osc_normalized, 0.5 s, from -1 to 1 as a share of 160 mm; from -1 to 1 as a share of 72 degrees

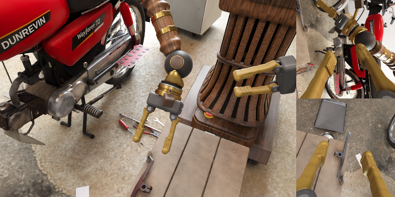R 679 -157 545, 75 2 -66, 3 -100 1, 64. L 497 -3 663, 40 -87 -29, 12 -26 96, 40. Camera 991 -15 1064, -62 -30 -72, -45 89 1

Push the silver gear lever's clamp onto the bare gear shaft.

[-0.002, -0.003, -0.308, 0.000, 0.000, 0.000, -0.28, 0.000, 0.005, -0.305, -0.001, 0.001, -0.001, 0.19]
